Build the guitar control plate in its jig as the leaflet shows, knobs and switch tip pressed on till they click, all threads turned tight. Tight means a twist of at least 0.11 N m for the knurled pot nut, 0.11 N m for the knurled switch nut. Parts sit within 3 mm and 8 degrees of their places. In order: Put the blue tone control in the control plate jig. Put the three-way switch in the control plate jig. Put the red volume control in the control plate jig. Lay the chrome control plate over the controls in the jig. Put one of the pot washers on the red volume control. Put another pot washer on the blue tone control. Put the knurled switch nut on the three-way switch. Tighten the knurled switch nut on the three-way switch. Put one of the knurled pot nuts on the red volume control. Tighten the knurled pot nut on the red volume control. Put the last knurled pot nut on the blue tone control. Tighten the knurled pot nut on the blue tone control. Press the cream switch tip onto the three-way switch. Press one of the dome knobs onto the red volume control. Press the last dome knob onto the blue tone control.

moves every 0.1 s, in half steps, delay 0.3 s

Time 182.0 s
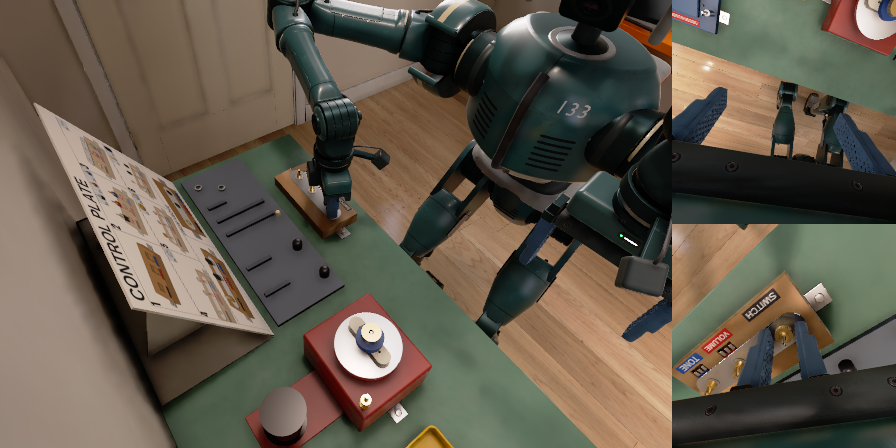C551 R505662387500600499529499404024e482596458 L569598305500600500432500574110e643556305

R500500500500488500500
R500500500
R500500500500500500477
hold
hold
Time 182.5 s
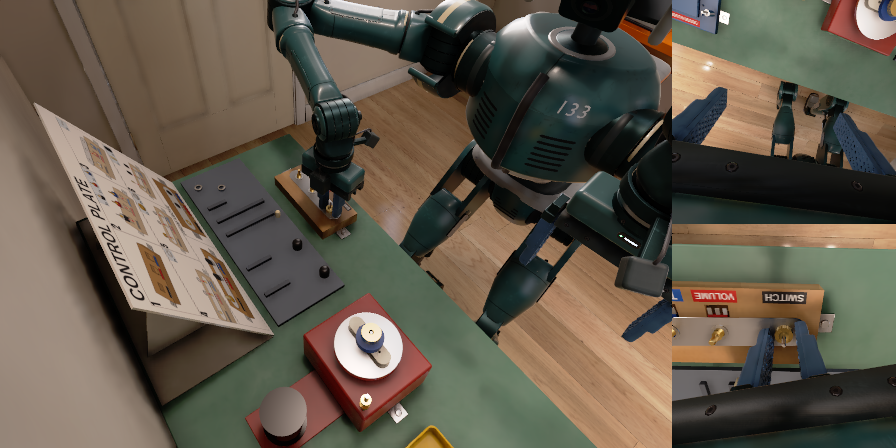C551 R505662387500600499578499437024e482597458 L569598305500600500432500574110e643556305

hold
R500500500500508500500
R500500500500526500500
R500500500500540500500
R500500500500546500500
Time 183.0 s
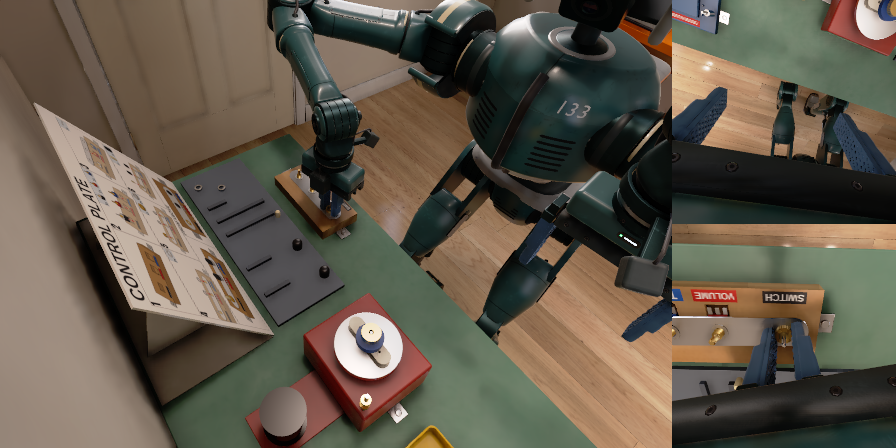C551 R505662387500600499578499437017e482597458 L569598305500600500432500574110e643556305

R500500500500538500500
R500500500500520500500
hold
R500500500500502500500
hold
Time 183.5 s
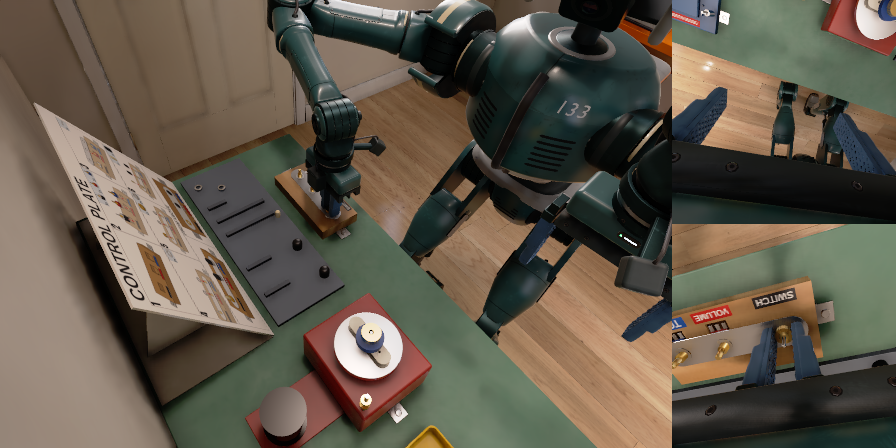C551 R505662387500600499556499417017e482597458 L569598305500600500432500574110e643556305

R500500500500502500510
R500500500500502500508
hold
hold
hold
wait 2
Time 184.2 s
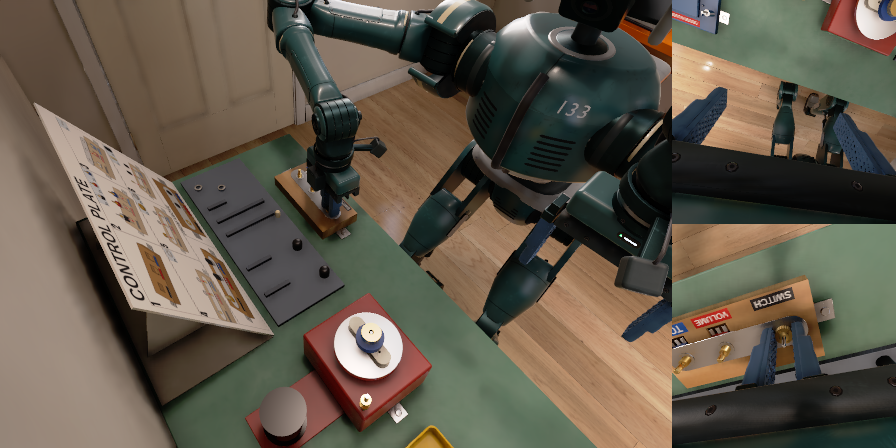C551 R505662387500600499553499415022e482597458 L569598305500600500432500574110e643556305

hold
R500474500500470500500
R494450501500442500503e504476509
R467454509500432500500
R434472521502432499500
R411486528502430499500
R401494530500430500500
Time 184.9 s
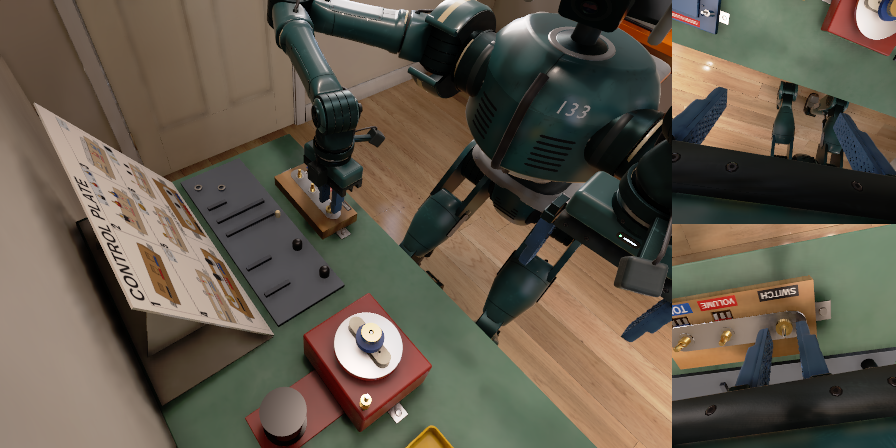C551 R504657387500600499569499428028e482595459 L569598305500600500432500574110e643556305

R397500530500430500500
R395506531500430500500
R396512533500430500500
R398516532500430500500e502506508
R399522531500430500500e499502498
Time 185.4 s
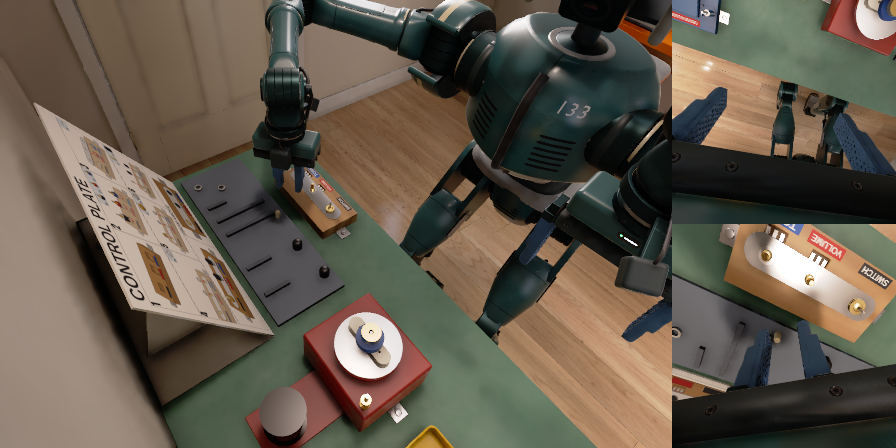C551 R482653393501600499599499483028e484597469 L569598305500600500432500574110e643556305

R402528527499430503500
R424532521499430503500
R447528515501434502500
R474516506500458500500
R494506501500484500500
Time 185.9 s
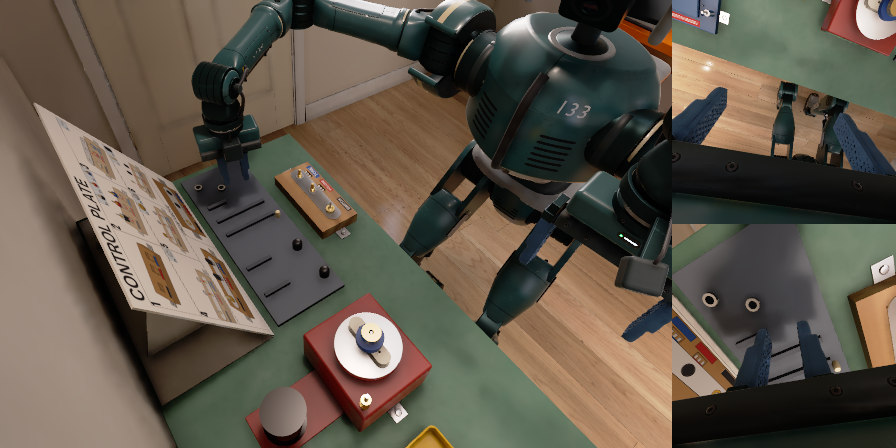C551 R454658401501600499589499545028e484599470 L569598305500600500432500574110e643556305

hold
hold
R500512500500500500493
R500522500
R502524499
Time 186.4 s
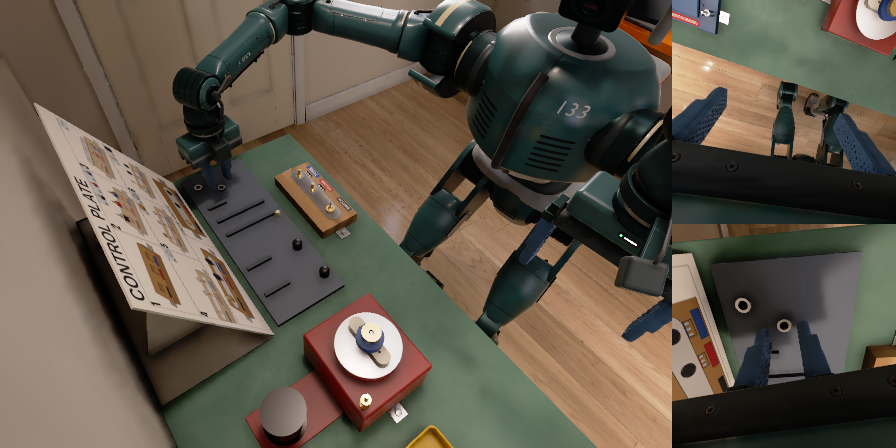C551 R447662403501600500571500571028e484601469 L569598305500600500432500574110e643556305

R502520499
R500514500
R498508501
hold
hold
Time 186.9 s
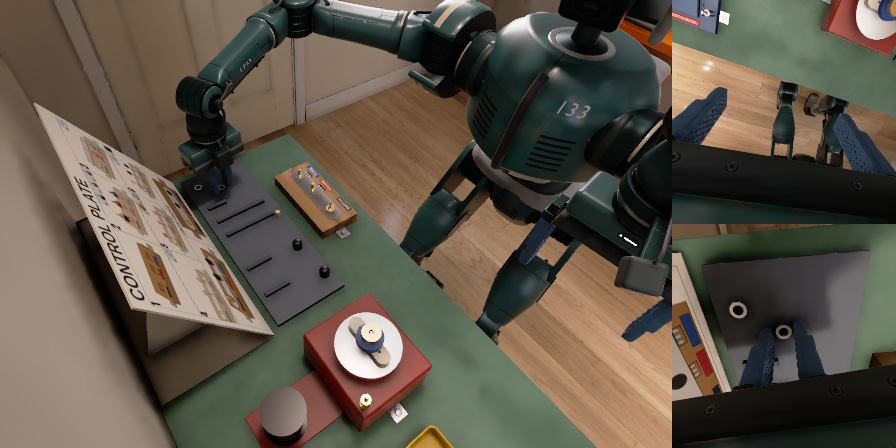C551 R447666403501600500571500571021e483603469 L569598305500600500432500574110e643556305

R500500500500500500479
hold
hold
hold
hold
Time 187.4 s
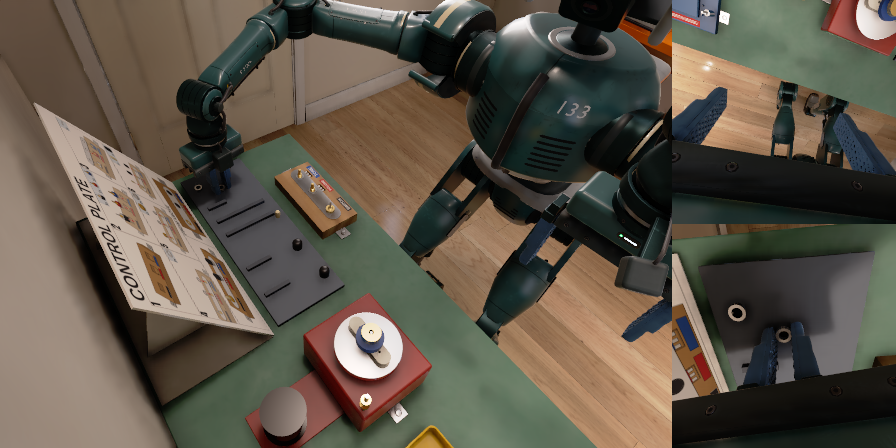C551 R447667403501600500571500571016e483603469 L569598305500600500432500574110e643556305

hold
R500482500498462501500
R506462499498422501500
R530452497500406500500
R560454495500406500500
R584462495500406500500e510482524
R598472492500406500500
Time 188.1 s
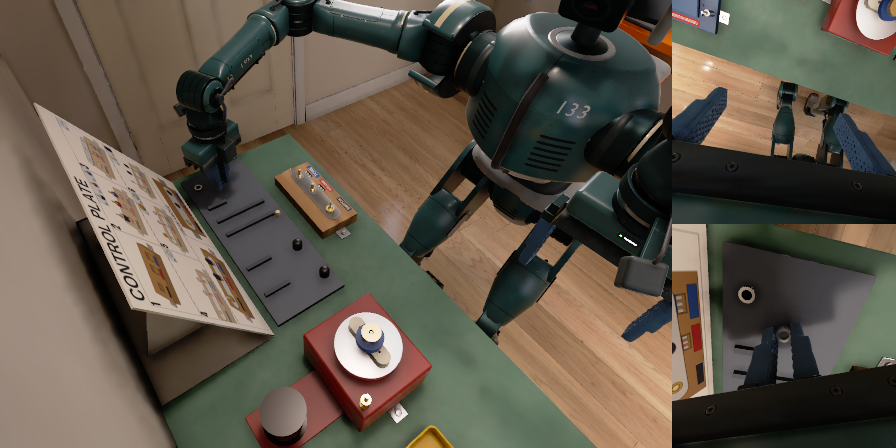C551 R448662403500600499541501591015e484602470 L569598305500600500432500574110e643556305

R607482491502406499500
R608488490502406499500
R609496491501406497500
R607500491501406497500
R588506493501406497500
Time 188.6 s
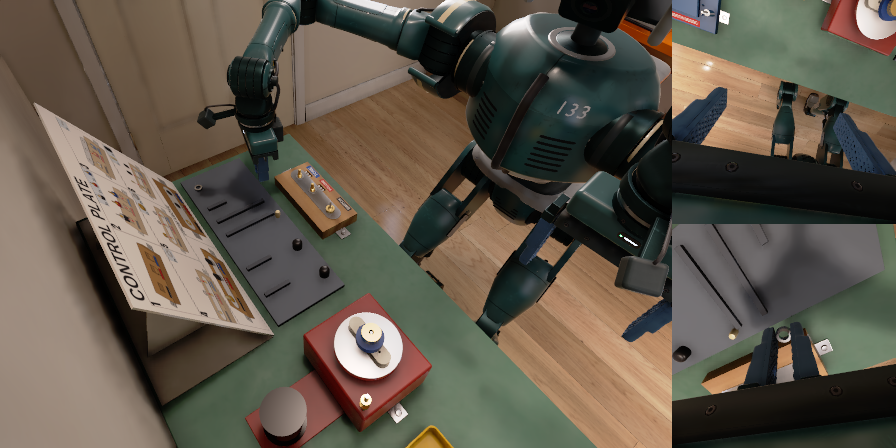C551 R473654401499600499456500590015e486599476 L569598305500600500432500574110e643556305

R562510494499414498500e497498495
R532508498499446498500e499494494
R511502499500480500500
hold
hold
